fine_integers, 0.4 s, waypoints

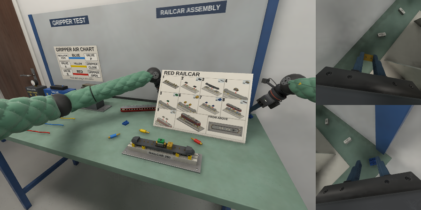R 1014 -285 58, 30 53 -79, 87 -50 0, 43. L 961 145 59, 34 -48 -81, -82 -57 0, 25. Base. Camera 156 -158 405, 81 42 -40, 45 -89 -3
101432,-28477,5826,-23339,-13482,-8003,4250,96089,14535,5935,24332,-12759,7881,2550,0,0,0

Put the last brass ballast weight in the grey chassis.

101415,-28404,5860,-23340,-13480,-7997,4250,83645,22546,8080,21902,-15644,7090,1639,2,2,1
